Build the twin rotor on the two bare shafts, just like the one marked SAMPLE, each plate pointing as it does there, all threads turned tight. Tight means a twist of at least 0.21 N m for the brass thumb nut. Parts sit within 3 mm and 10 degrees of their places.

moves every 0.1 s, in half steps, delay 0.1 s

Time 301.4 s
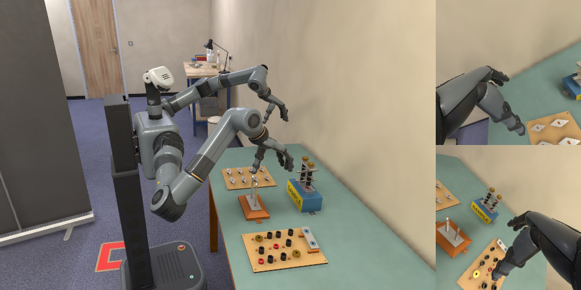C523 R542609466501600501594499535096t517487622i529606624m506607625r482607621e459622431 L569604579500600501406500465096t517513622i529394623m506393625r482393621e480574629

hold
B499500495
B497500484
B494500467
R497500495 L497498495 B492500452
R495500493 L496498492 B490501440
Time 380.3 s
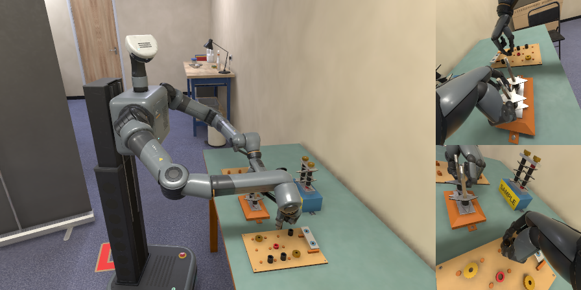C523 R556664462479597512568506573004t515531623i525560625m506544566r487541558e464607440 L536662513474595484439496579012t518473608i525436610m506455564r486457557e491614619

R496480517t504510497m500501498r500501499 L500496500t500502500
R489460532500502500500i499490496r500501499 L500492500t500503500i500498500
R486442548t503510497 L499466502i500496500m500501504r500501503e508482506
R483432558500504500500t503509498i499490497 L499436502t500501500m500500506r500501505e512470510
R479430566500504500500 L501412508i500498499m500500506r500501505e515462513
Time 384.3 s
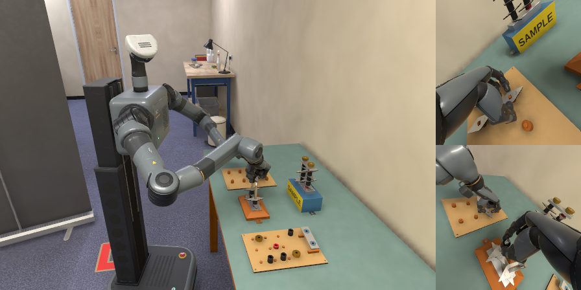C523 R535649514481597516574503567005t515531623i525560625m506545564r486542556e455611436 L546677562499600495400499500011t517474608i525436609m506456575r487460567e473620642

R498540499 Lt500498499i500502498m500500497r500500498
R498524499 Lt501495499i500504498r500500497
R500512500498500499500 Lm500500497r500500497
Li500506498m500500497r500500497
L500494500t500495498i499507497m500500497r500500497
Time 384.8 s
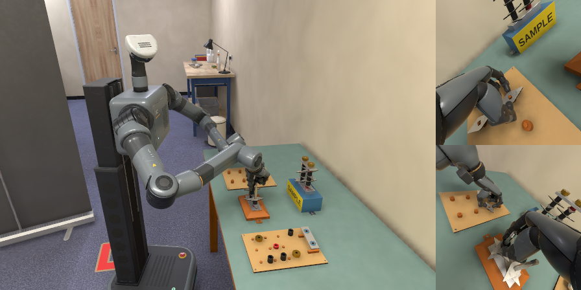C523 R535655515482597515574503567005t515531623i525560625m506545564r486542556e454613436 L546677562499600495400499500011t517474608i525436609m506456571r487460563e473620642

Rt505515496 L500484500t500494498i499508497m500500497r500500497
L500474500t500493497m500500497e508486506
L500468500t501492497i499509496m500500497r500499498
L500462500m500500497r500499498
L500460500t502491496i499510495m500499498
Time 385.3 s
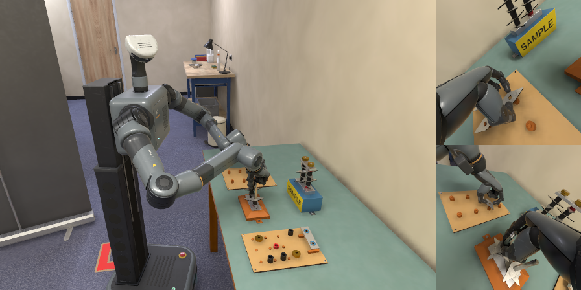C523 R535655514482597515574503567005t516531623i525560625m506545564r486542556e454613436 L546670562499600495400499500011t516474608i525437609m506456566r487459559e475617643

L500474500
Lm500499498r500499498
L500498500
hold
Rt503512497i499488496
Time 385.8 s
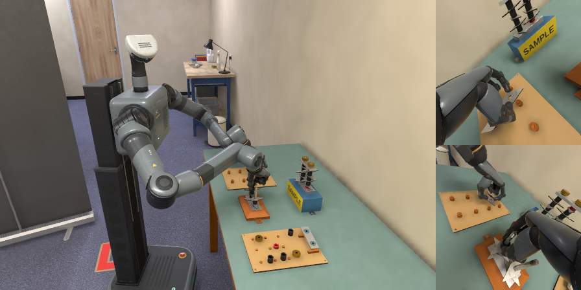C523 R535655514482597515574503567005t516531623i525560625m506545564r486542556e454613436 L546667562499600495400499500011t516473608i525437609m506455564r487458557e475616643

Rt501504499i500496499
R500498500t500499500i500501500
Rt500499500i500501500
R500494500t500498500i500501500
R500470500t500498500i500502500
R500440500t501495500i501506500m500500502r500499502
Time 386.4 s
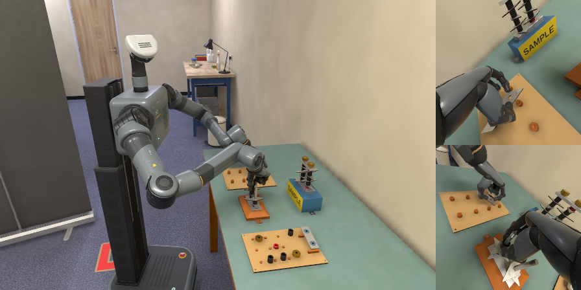C523 R535654514482597515574504567009t516529623i525562625m506545564r486542556e454612436 L546667562499600495400499500011t516473608i525437609m506455564r487458557e475616643

R503416497m500499505r500499505
R509408489t500498500m500498507r500499505
R526432459502504501500i500501499m500499507r500499506 Lt503490496r500499500
R545466430503508503500t500501500m500500506r500499505
R552496416505510504500r500499504
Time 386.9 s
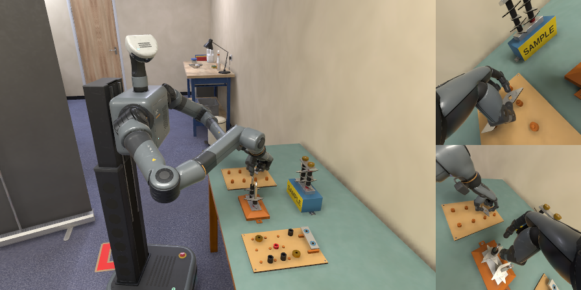C523 R539635508482597516576503565014t516525623i525567625m506543571r487541563e457605434 L546667562499600495400499500011t517474608i525437609m506455564r486457557e475616644

R554514412505510504500r500500503
R553526414502510504500m500500501
R550532417502510504500m500500501r500500501
R548540420503512503500
R545550423502512501500
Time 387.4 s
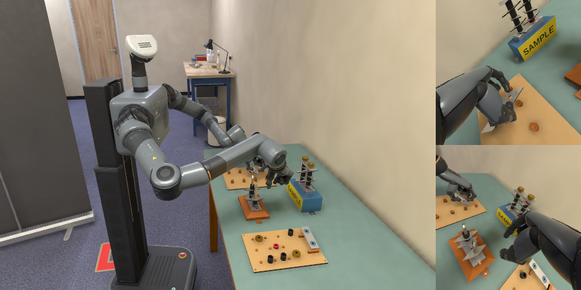C523 R555640485479596521581505558014t517526623i525567624m506544575r487540567e460604436 L546667562499600495400499500012t517474608i525437609m506455564r486457557e475616643

R546556426500510503500
R543562429500510503500
R540568432502512501500
R536570441502512501500
R526566459500508503500
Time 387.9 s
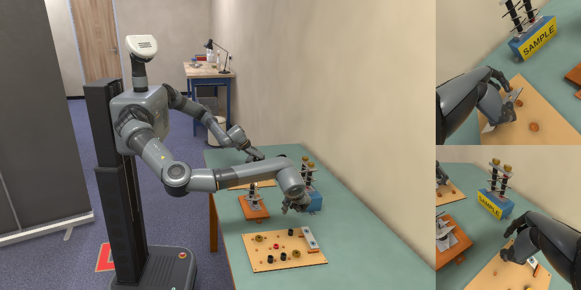C523 R567657466479594526587506549014t517526623i525567624m506544575r487540567e469606444 L546667562499600495400499500012t517474608i525437609m506455564r486457557e475616643

R515556476500506503500
R506532489
R501510496498502499500
R500500500
hold
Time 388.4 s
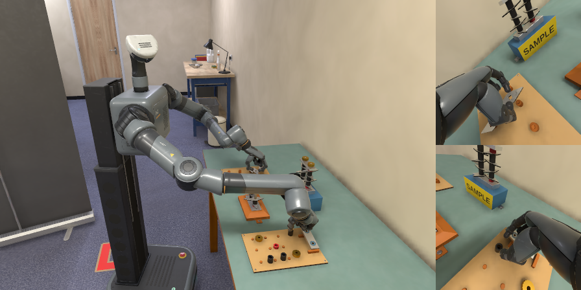C523 R570667461478594527589507546014t517526623i525567624m506544575r487540567e474606450 L546667562499600495400499500012t517474608i525437609m506455564r486457557e475616643

hold
hold
R496516505t500497500i500502500
R494532508
R492536509
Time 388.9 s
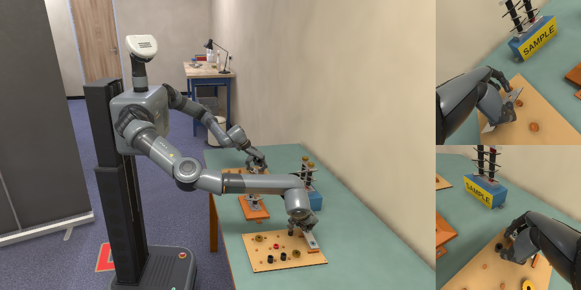C523 R570669462479594527589507546015t516524623i525568624m506544575r487540567e473608450 L546667562499600495400499500012t517474608i525437609m506455564r486457557e475616643

R495528509
R498516506
hold
hold
hold
R497502500t501505500i500497500
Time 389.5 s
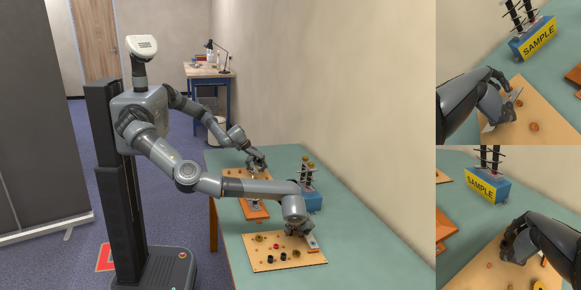C523 R569674464479594527589507546017t516523623i526569624m506544575r487540567e473609451 L546667562499600495400499500012t517474608i525437609m506455564r486457557e475616643

R497504500498500499500
Rt500505500
Rt500504500i500497500
Rt500504500i500497500
Ri500497500
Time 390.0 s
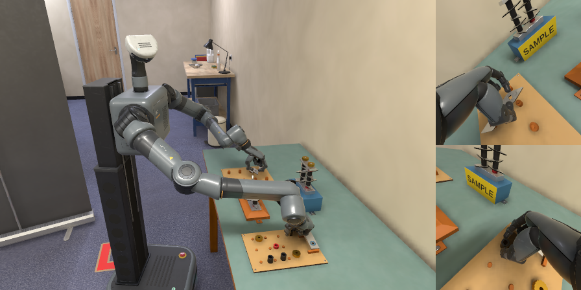C523 R569675464479594526589507546009t517529623i525565624m506544575r487540567e472610451 L546667562499600495400499500012t517474608i525437609m506455564r486457557e475616643

Rt500504500i500497500
R500496500t500504500i500497500
R500484500t500500499i500501500
R500468500t501503499i500496499m500500499r500500499e497486482
R502454501t501507498i499492498m500500497r500500497
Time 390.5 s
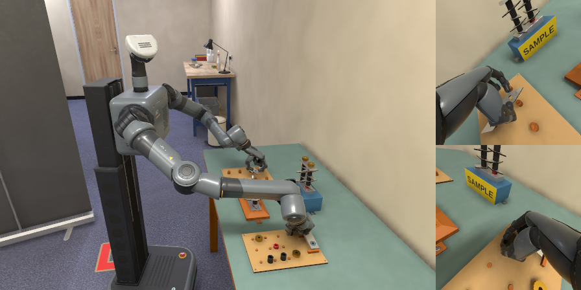C523 R569672464479594526589507546006t517531623i525564625m506544575r487540567e471609449 L546667562499600495400499500012t517474608i525437609m506455564r486457557e475616643

R502448501t501509498i499490497
R499466502i499492497m500500497r500500497
Rt501510497i499491497m500500497r500500497
Rm500500497r500500497
Rt502510498m500500497r500500497
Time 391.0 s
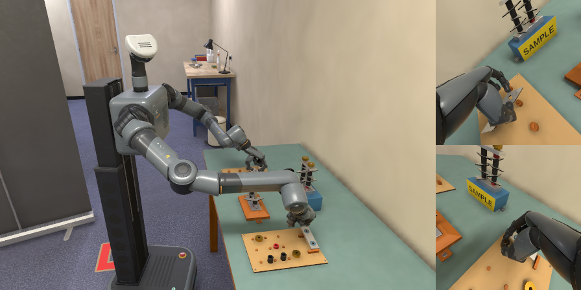C523 R569664464479594526589507546004t516532623i525562624m506544571r487540563e470607446 L546667562499600495400499500012t517474608i525437609m506455564r486457557e475616643

R499496502
R487484515500506500500t503509498m500500497r500500497
R473472530499514502500
R460462545499522502500
R451454556500524500500m500500497r500501499
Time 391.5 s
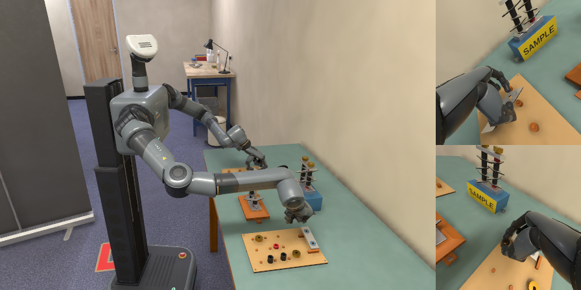C523 R565660468480594527592508539004t516533623i525562624m506544566r487540558e461608438 L546667562499600495400499500012t517474608i525437609m506455564r486457557e475616643

R448450563500526500500
R449448564502526501500
R451448563502526501500m500501499r500501499
R449450562502526501500
R449450562502526501500
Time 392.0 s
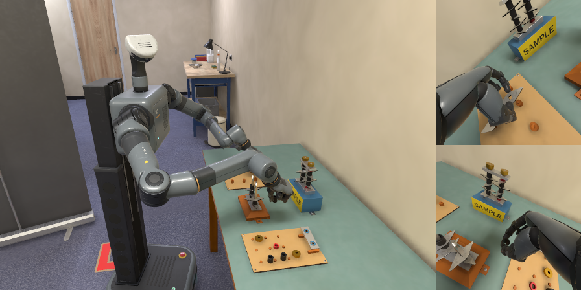C523 R550646485488594531599508515004t516533623i525562624m506544563r487542557e447606429 L546667562499600495400499500012t517474608i525437609m506455564r486457557e475616643

R452452559502524501500
R459460549500520503500
R471470538500516503500
R485484521
R495496506500502500500
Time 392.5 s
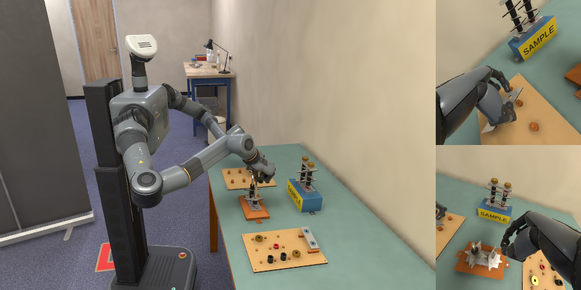C523 R539635498493594534600508496004t516533623i525562624m506545563r487542557e445606428 L546667562499600495400499500012t517474608i525437609m506455564r486457557e475616643

hold
hold
R491506508502498501500
R482514516
R485518511503500500500t504509497r500501500
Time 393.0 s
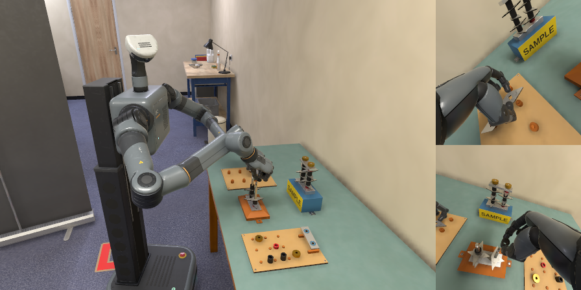C523 R538636499493594534600509496004t516533623i525562624m506545563r487542557e444607428 L546667562499600495400499500012t517474608i525437609m506455564r486457557e475616643

R495516503 Lt502489495i499509496
R498512499
hold
R500500500
hold
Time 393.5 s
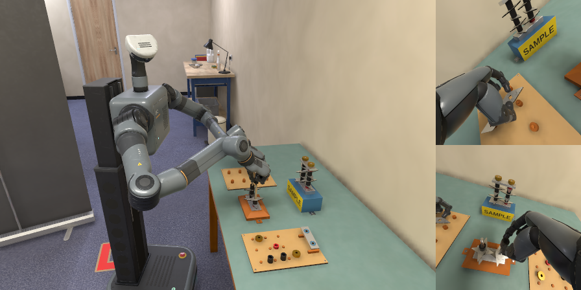C523 R536639500493593536600509496005t518533623i525562624m506545563r486543557e443608428 L546667562499600495400499500011t517473608i525436610m506455564r486457557e475616643

R500500500
R500512500
R500526500
R500542500
R497552500
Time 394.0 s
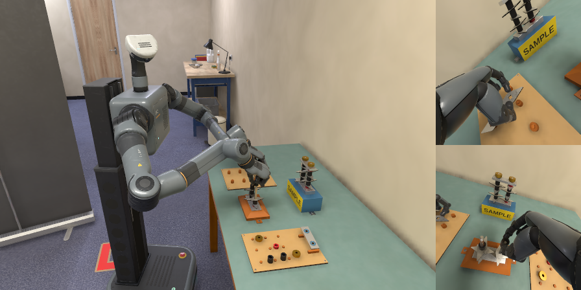C523 R537644500493593535600509496005t518533623i525562624m506545563r486543557e442610429 L546667562499600495400499500011t517473608i525436610m506455564r486457557e475616643

R497562500
R498562499
R498548499
R497530500498500499500t501509498
R497514500
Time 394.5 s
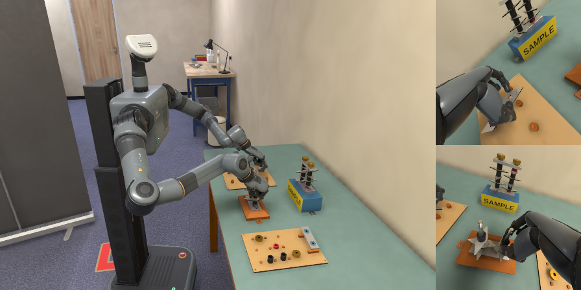C523 R537658500494593535600508496005t518533623i525562624m506545563r486543557e439616431 L546667562499600495400499500011t517473608i525436610m506455564r486457557e475616643

R500504500
hold
hold
R500498500t501507498i499493498
Rt501502499i500497499 L500498497
Rt500499500i500501500 L498480480
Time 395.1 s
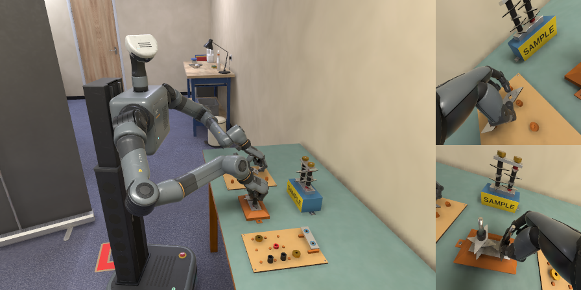C523 R537658500494593535600508496005t517533623i525563624m506545563r486543557e439616431 L546667562499600495400499500011t517473608i525436610m506455564r486457557e475616643

R500492500t500499500i500501500 L495460459
R500466500t500498500i500502500 L494444441502498501500
R500434500t500497500i500502500 L493438430e545492446
R500408497t500497500i500503500 L493438421499498502500e548488439
R500402490500502500500t500496500i500502500m500499503r500499502 L492442418499498502500
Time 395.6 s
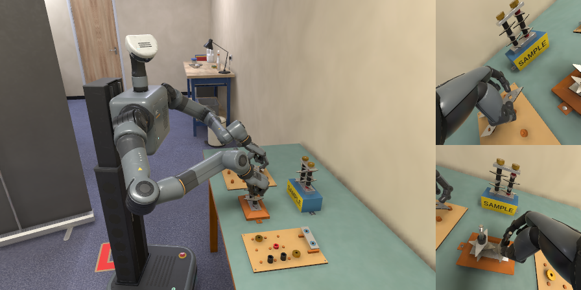C523 R536651500494593535600508496009t517530623i525565625m506545563r486543557e440613430 L545656550499600495400499499011t517473608i525436610m506455564r486457557e482615635

R502438457500508500500m500499507r500498506 L490450414502498501500
R502482419500516500500m500499508r500497507e466466475 L490458409502498501500
R502518398500524500500t500499500m500500507r500498506 L489468403500498500500
R501534395500528500500m500500505r500500504 L491476401500498500500
R502540398499528502500r500500503 L489486403500498500500
